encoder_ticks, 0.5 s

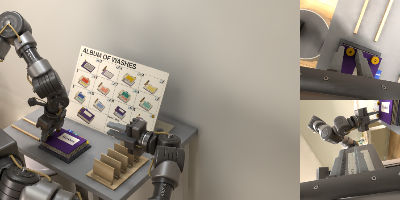R joints 61 60 -46 108 -36 61 -17, 443 -203 212, -28 96 0, 0 0 -100, 20. L joints 127 -2 -117 119 -67 35 128, 380 110 53, -11 35 -93, 96 29 0, 27. Torso joints 529. Camera -325 -1206 1136, 57 61 -54, 72 -69 -2
2740,2729,1524,3277,1639,2740,1858,20,3492,2025,714,3397,1291,2441,3501,27,529

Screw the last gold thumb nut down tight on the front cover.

2739,2729,1524,3276,1639,2741,1857,20,3475,2211,769,3545,1381,2255,3554,27,530
